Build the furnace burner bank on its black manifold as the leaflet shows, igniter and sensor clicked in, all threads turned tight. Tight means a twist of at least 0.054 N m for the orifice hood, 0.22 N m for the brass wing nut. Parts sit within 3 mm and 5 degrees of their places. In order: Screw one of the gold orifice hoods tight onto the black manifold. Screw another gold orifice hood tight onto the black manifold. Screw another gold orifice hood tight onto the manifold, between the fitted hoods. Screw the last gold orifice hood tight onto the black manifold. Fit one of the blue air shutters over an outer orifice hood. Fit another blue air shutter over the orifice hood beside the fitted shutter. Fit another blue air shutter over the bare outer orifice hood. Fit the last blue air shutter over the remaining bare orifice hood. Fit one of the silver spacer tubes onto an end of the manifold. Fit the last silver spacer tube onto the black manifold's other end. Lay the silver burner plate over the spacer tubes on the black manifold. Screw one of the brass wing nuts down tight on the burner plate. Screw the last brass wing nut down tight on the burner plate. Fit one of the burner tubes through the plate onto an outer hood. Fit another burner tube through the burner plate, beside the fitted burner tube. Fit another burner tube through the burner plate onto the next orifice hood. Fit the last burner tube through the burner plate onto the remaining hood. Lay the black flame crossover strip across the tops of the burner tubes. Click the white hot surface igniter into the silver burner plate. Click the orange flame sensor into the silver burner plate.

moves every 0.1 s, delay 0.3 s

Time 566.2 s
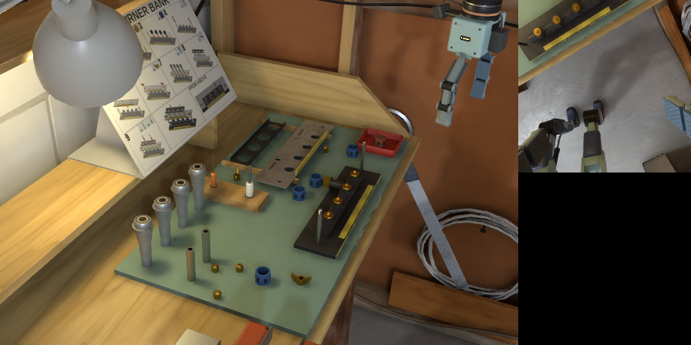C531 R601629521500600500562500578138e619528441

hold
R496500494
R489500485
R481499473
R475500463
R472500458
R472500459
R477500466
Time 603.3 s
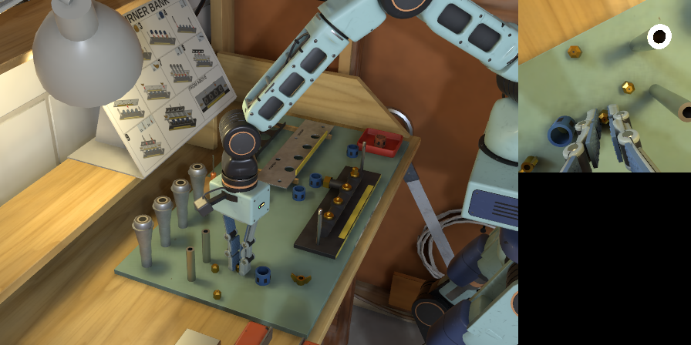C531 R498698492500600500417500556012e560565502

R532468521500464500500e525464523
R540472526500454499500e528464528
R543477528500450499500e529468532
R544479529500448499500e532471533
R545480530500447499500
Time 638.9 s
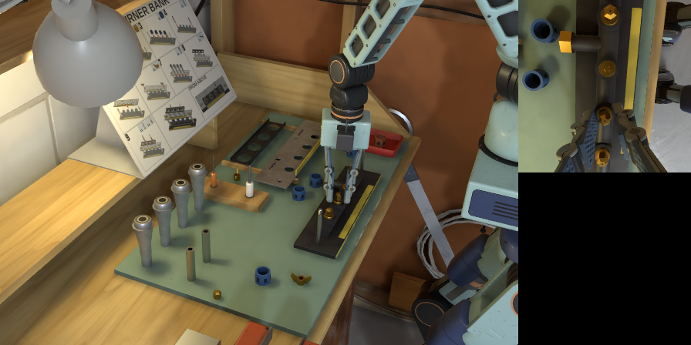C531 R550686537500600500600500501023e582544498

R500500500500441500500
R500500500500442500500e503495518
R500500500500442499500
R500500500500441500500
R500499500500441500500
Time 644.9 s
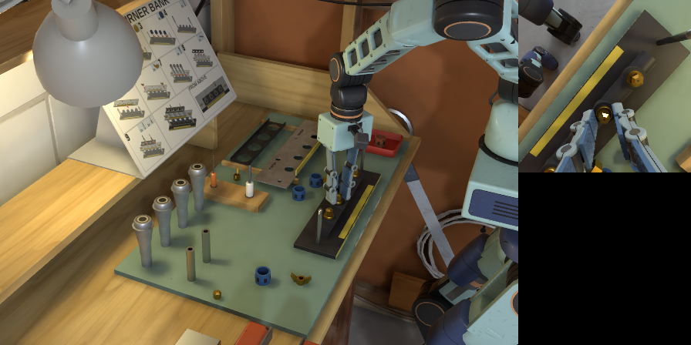C531 R549685537499600500414500448024e578563472

R500500500500441500500e503484516
R500500500500440500500
R500500500500441500500
R500500500500441500500e504485518
R500500500500440500500
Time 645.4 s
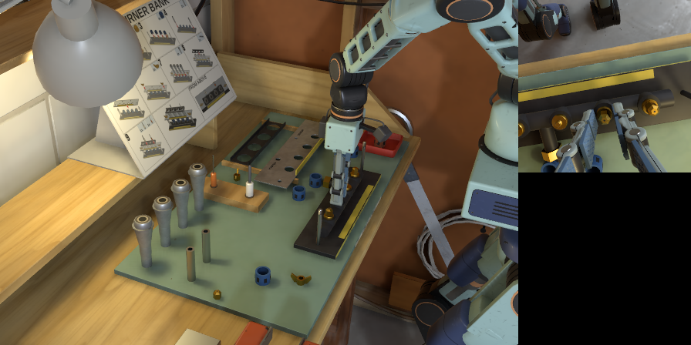C531 R549686537500600500479500402024e579557478

R500500500500440500500
R500499500500441500500e504485521
R500499500500440500500
R500500500500441500500
R500500500500441500500e504489522
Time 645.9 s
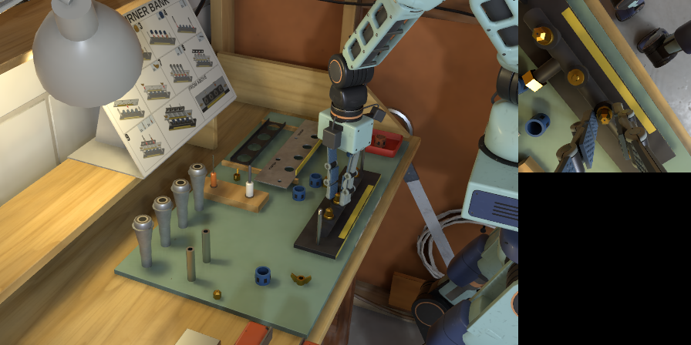C531 R549686537500600500578500438024e581549489

R501500500500441500500
R501500500500442500500
R500500500500441500500
R500500500500440500500e503494519
R500500500500440499500
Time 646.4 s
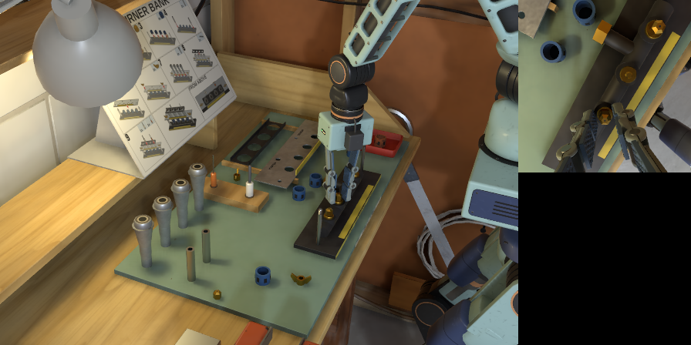C531 R550686537499600501590500544024e583542501

R500500500500441499500
R499500500500441500500
R500499500500441500500
R501500500500440500500
R500500500499441500500
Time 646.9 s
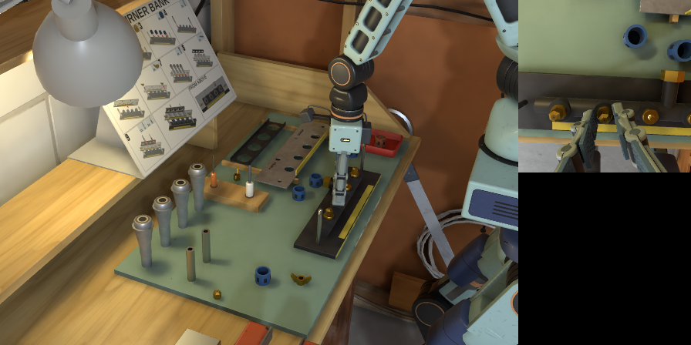C531 R550686537500600500499500600024e584538513

R500500500499441500500e503498516
R500500500500442500500
R500500500500441500500
R500500500500441500500
R500500500500445500500
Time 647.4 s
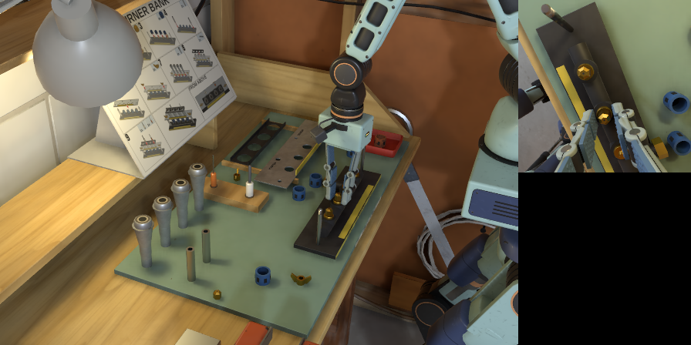C531 R550686537500600500410500543024e586537523

R500500500500465500500
R500500500500488500476
hold
R500500500
hold
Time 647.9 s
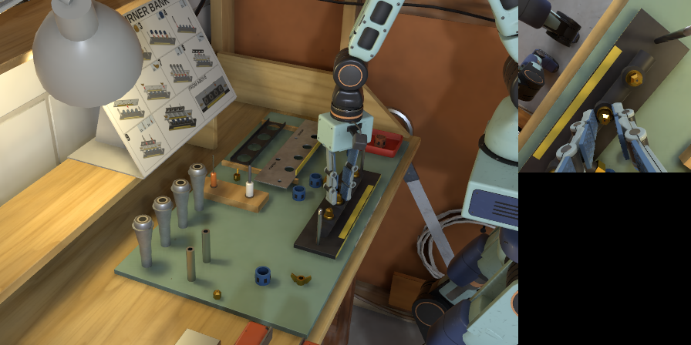C531 R550686537500600500413500450024e587536531

hold
hold
R500500500500504500500
R500500500500524500500
R500500500500545500500
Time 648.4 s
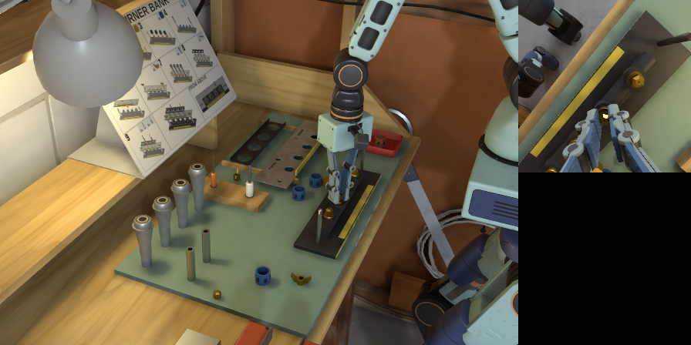C531 R550686537500600500414500448012e587536531

R500500500500555500500
R500500500500556500500e497501481
R500500500500556500500
R500499500500557500500
R500499500500556500500
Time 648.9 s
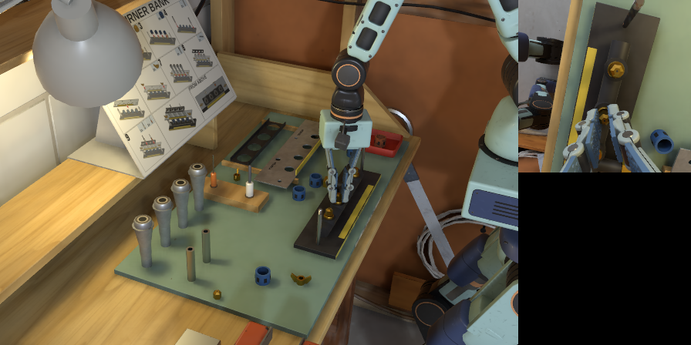C531 R550686537500600500400500503012e586536527

R500499500500556500500
R500499500500556500500
R500499500500557500500e496504477
R500499500500556500500
R500499500500556499500
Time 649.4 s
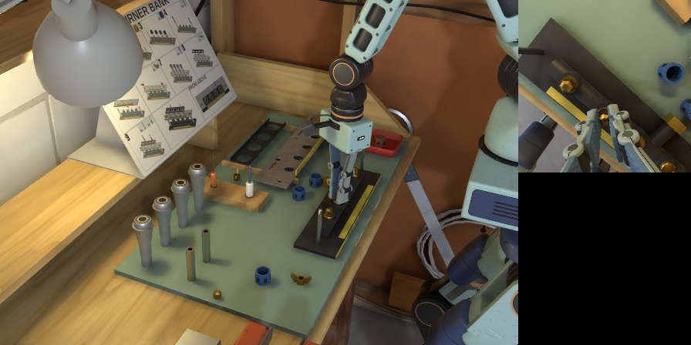C531 R550686537500600500454500589012e585537518

R500499500500556499500
R500499500500557500500
R500499500501557500500
R500499500501557500500e497510474
R500499500500557500500
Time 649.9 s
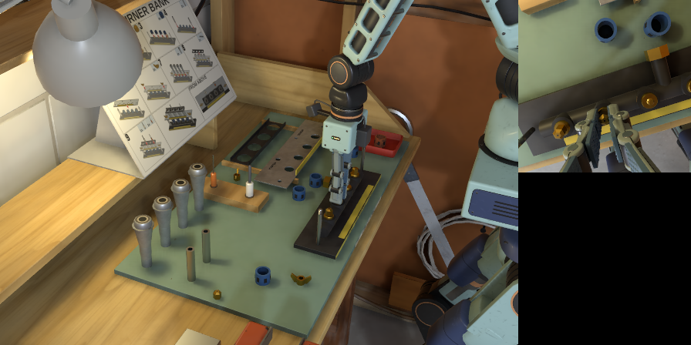C531 R550686537500600500556500583012e583540507

R500499500500556500500
R500499500501556500500e497512475
R500499500501556500500
R500499500500557500500
R500499500500557500500e497516476
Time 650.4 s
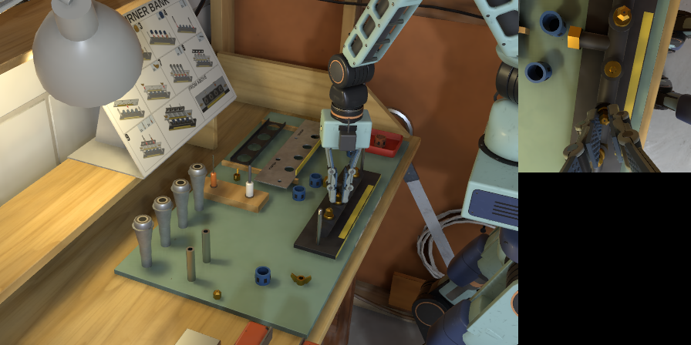C531 R550686537500600500600500491012e581545496

R500499500500556500500
R500499500501557500500
R500499500500557500500
R500499500500556500500e497517481
R500499500500557499500
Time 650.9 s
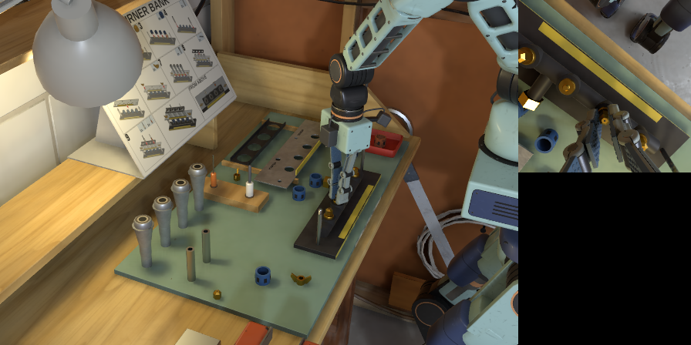C531 R550686537499600500541500409012e580553483

R500499500500553500500
R500499500500533500500
hold
R500499500
hold
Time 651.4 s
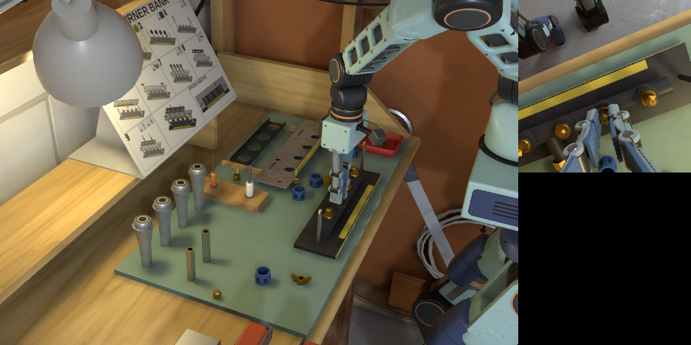C531 R549686537499600500442500419013e578561474

hold
hold
hold
R500498500
hold
hold
R500498500500501500510
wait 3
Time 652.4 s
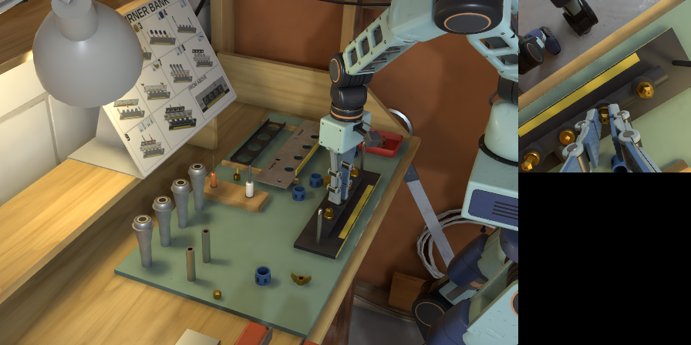C531 R549686537500600500433500425013e578561474

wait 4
R500501500
hold
hold
hold
R499488499500498500500e508496495
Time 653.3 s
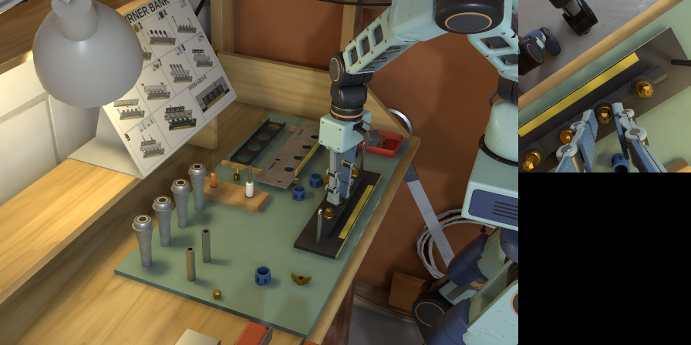C531 R549685537500600500433500426024e578561474

R497475496500493500500
R489469488500479500500
R481471481500464500500
R475483476501454500500
R472497474501449500500
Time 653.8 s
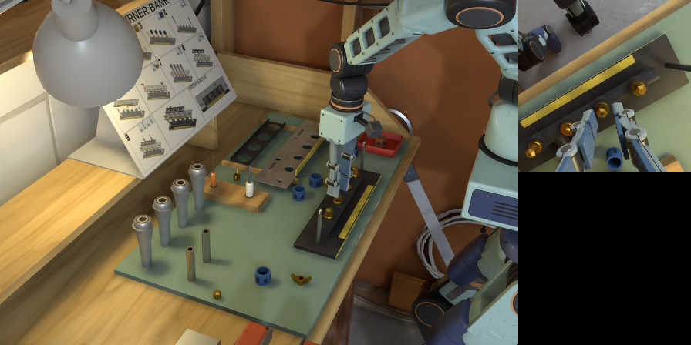C531 R548679536499600500439500420024e582559473

R470504472500447500500e499498504
R471505472499448500500
R472505472500448500500
R471505471500447500500
R472505472499447500500
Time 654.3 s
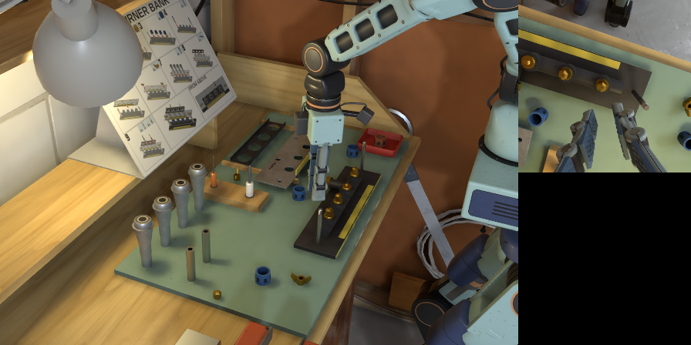C531 R534674522500600501525501403024e589552474

R472505472499447501500e490503506
R472505472499447501500
R472506472499447500500
R471506472499447500500
R471505472499447501500
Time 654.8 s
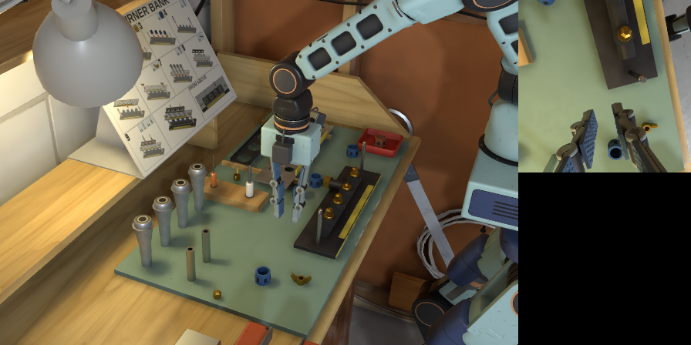C531 R520677506500600501595500469024e585553477

R472505472499447501500e486511505
R472505472499448501500
R472506472499448501500
R472506473500448501500
R473507474500449501500
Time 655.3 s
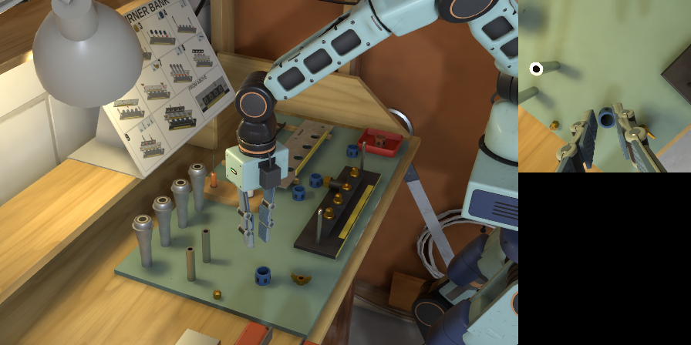C531 R504680490500600500577499564024e577558480

R475508475499454500500
R481511482499465500500e486519502
R488512488499478501500
R495508493499489501500
hold
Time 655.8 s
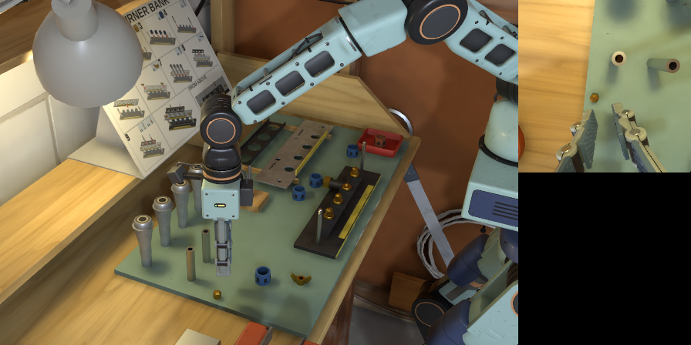C531 R490684475500600500495500600024e567568483

hold
hold
R500508500500502500500
R500517501500503500500
R500521500
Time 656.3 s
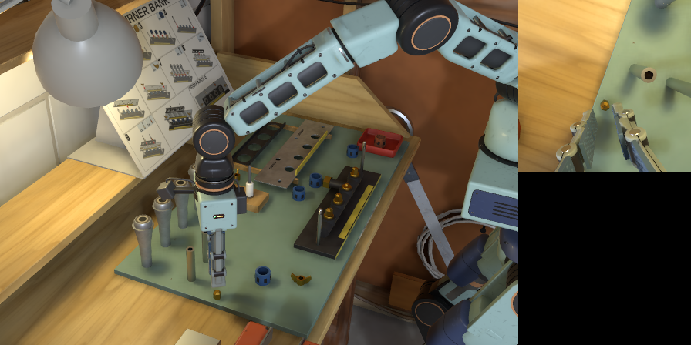C531 R488686473500600500481500598024e564572483

R500520500
R500516500
R500511500
R500505500
hold
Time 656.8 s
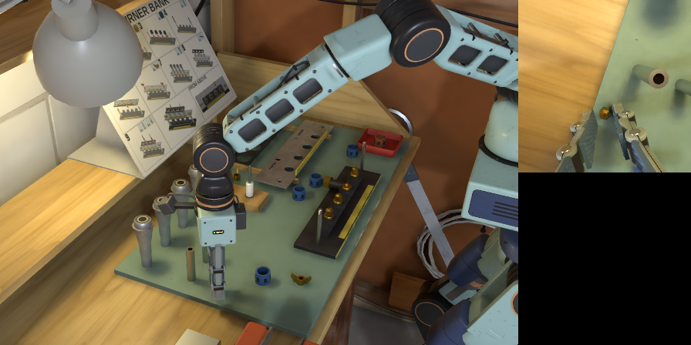C531 R488695473500600500483500599024e562576482

R500500500
hold
R500500500500500500476
hold
hold
hold
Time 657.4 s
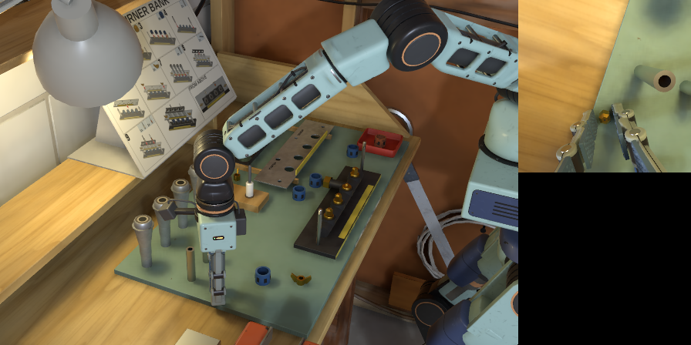C531 R488698473500600500483500599024e561578482

hold
hold
R500498500
R501488501501499500500
R504476504501497500500
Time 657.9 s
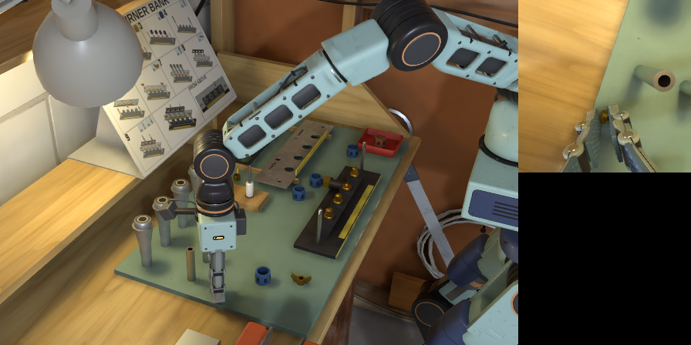C531 R488697473500600500483500599012e561578482

R512466513500489500500
R521463524500480500500
R530471533500472499500
R536482538500466499500e519462526
R538489542500463499500
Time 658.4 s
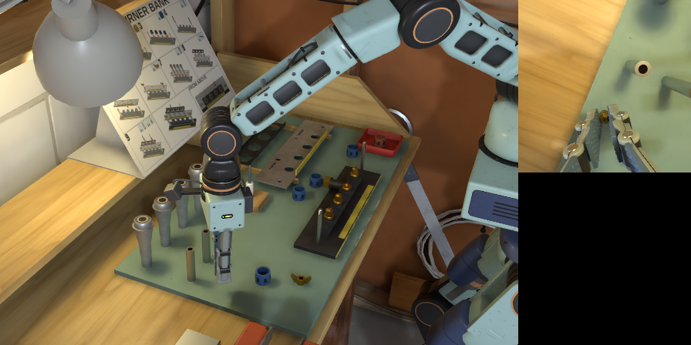C531 R492686477499600500472500596012e565570484

R538491541501463499500
R538491541501464499500
R539491542501463499500
R538492542500463499500
R537492542500463499500
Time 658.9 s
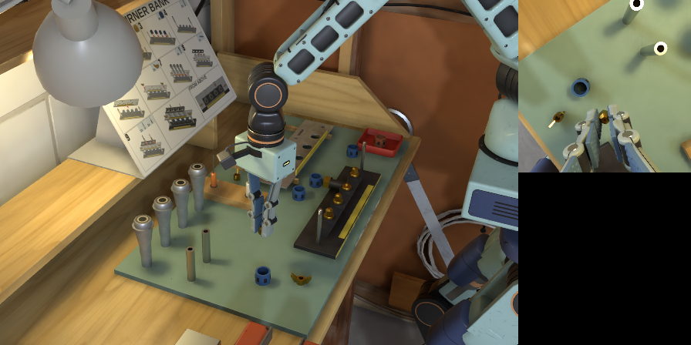C531 R511677499499600500419499559012e575549500

R537492541501463499500
R539491541501463499500
R538492541500463499500
R538492542500463499500e527487520
R538495542500463499500
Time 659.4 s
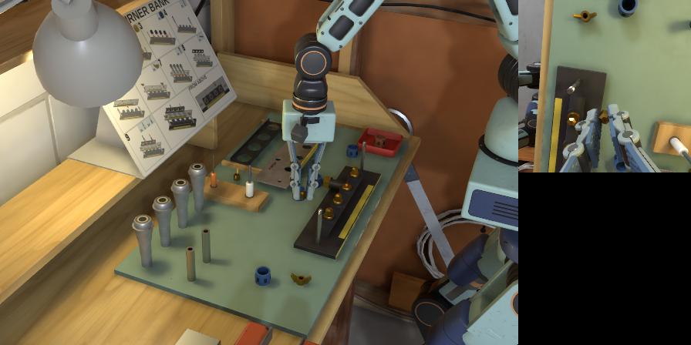C531 R531673522499600500400499493012e587536519

R538500540501464500500
R531513534501470500500
R522525525501477499500
R512528514501486499500
R505523506
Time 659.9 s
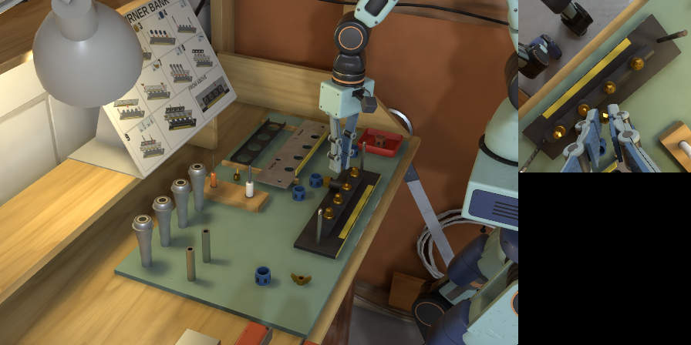C531 R551671545499600500426499432012e601530531

R502513501500499500500e491506509
Re498502506
hold
hold
hold
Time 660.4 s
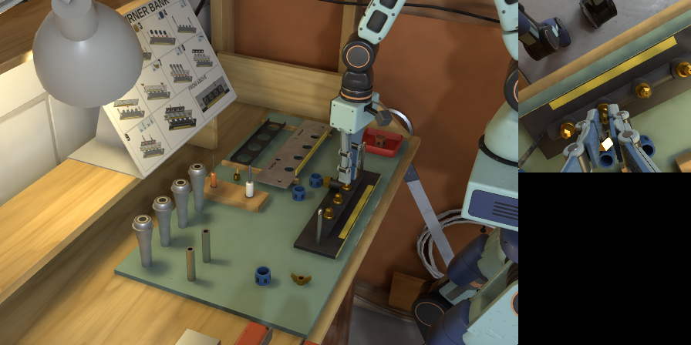C531 R556682551500600500439500421012e594534539

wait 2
R500504501
R500508501
R500509500e494505507
R500507500e496504507
R500504500
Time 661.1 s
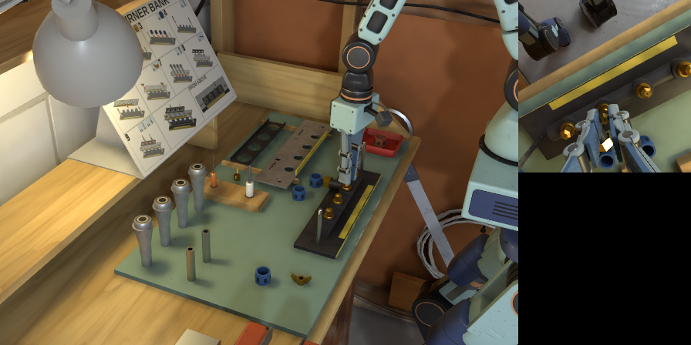C531 R556683551500600500439500421012e594534539

hold
hold
R500504500500524500500
R500503500500547500500
R500503500500555500500
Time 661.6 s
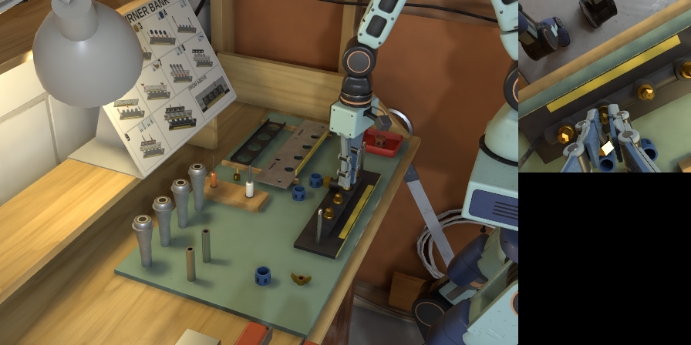C531 R556685551500600500439500421012e592535541

R500503500500557500500
R500503500500558500500
R500503500500557499500
R500503500500558499500e489503481
R500503500500557500500
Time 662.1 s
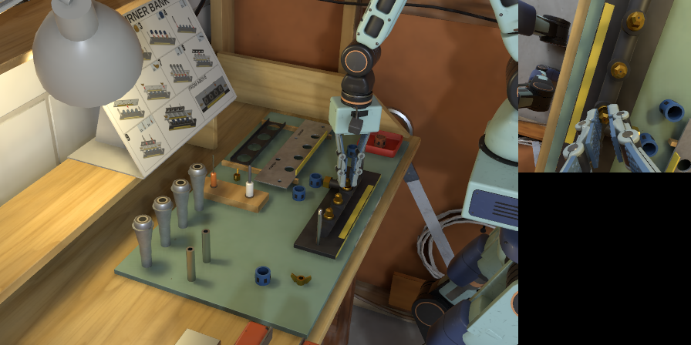C531 R556685551500600500400499495012e591535536

R500503500500557500500
R500503500500557499500
R500503500500557499500
R500503500500557500500e490506481
R500503500500557500500
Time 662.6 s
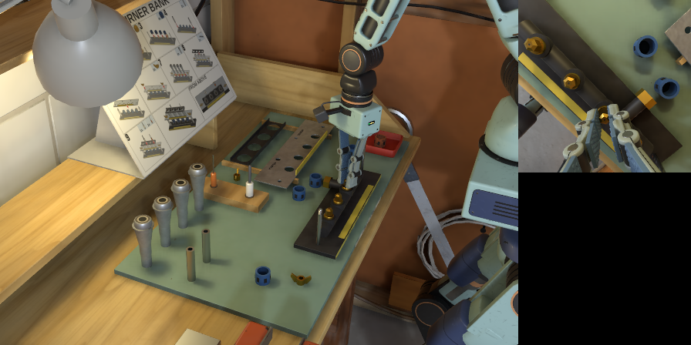C531 R556685551499600500448500585012e587536528

R500503500500558499500
R500503500500558499500
R500503500500557500500
R500503500501558500500
R500503500500557499500e489511476
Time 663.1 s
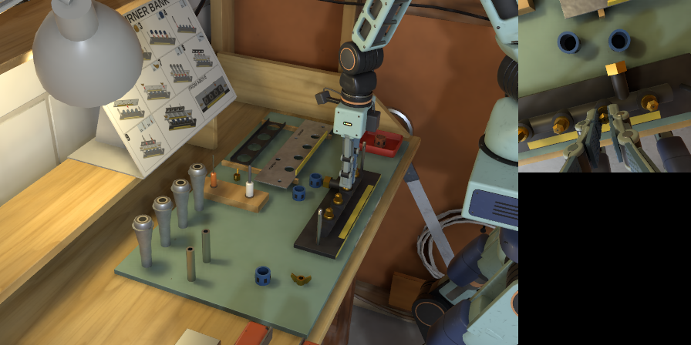C531 R556685551500600500549500587012e584538518

R500503500500557500500
R500503500501557500500
R500503500500558500500
R500503500500558500500e489516476
R500502500500557499500
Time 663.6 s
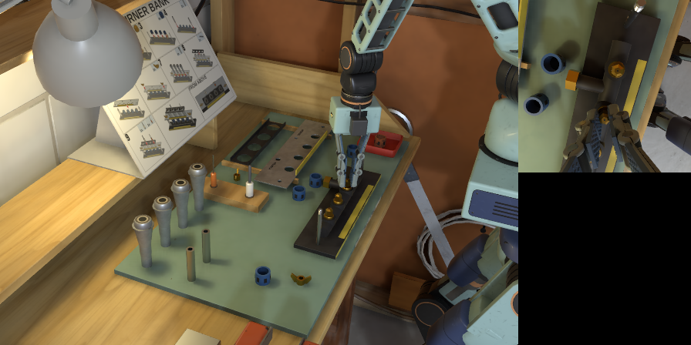C531 R556685551499600500600501499012e580542507

R500502500501557499500
R500502500500558500500
R500502500500558500500e490518480
R500502500500557499500
R500502500501557499500
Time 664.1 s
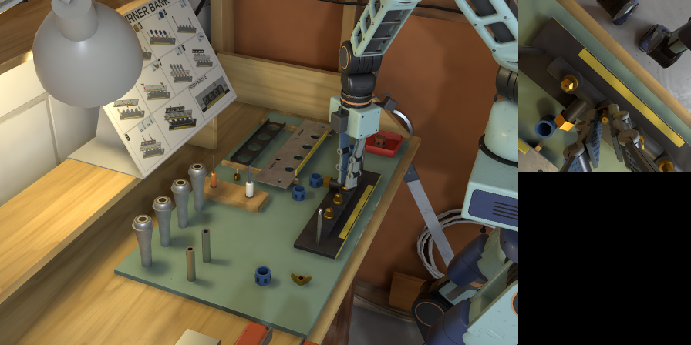C531 R556685551500600500547500412012e576549495

R500502500501557500500
R500502500500557500500e493518484
R500502500500558500500
R500502500500554500500
R500502500500534500500
